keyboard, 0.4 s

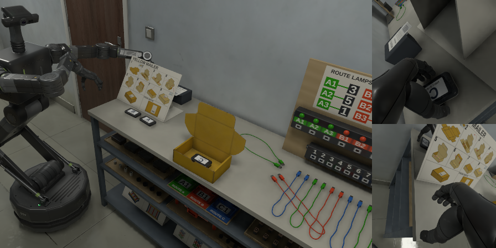R -519 827 1621, 1 100 0, 94 -1 35, 71, tips 15 4 124, 21 89 125, 4 90 125, -12 90 122, -27 92 108. L -169 941 1903, 1 100 -1, -63 2 78, 74, tips 20 -3 125, 21 -92 125, 4 -92 125, -13 -93 121, -28 -94 108. Base. Camera 1805, 4 54 84, 100 -7 0

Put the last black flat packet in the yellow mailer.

R> w1 x1 L> w1 x17 thumb -2 -10 0 index 0 11 0 middle -1 10 0 ring 0 11 0 little 0 9 1
